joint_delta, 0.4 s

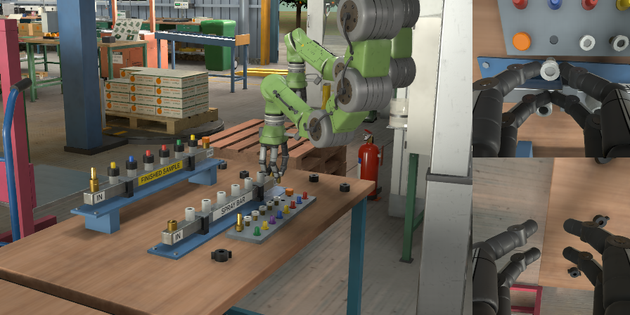R joints 40 -4 76 38 125 141 -5, 432 -495 205, 0 0 -100, 0 100 0, 28, tips 18 -22 147, 18 21 147, -18 21 147, -18 -21 147. L joints -45 4 32 71 129 135 76, 395 -119 95, 1 -1 -100, 14 99 0, 15, tips 18 14 146, 18 -18 146, -18 -6 144, -18 6 144. Torso joints 789. Base. Camera -148 1669 633, 34 -91 -26, -94 -35 0

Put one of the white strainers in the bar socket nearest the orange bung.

R500497503501499501499501t500500500i500500500m500500500r500500500 L533629480392498504446485t500490496i500516494m500510496r500490496 B500500500
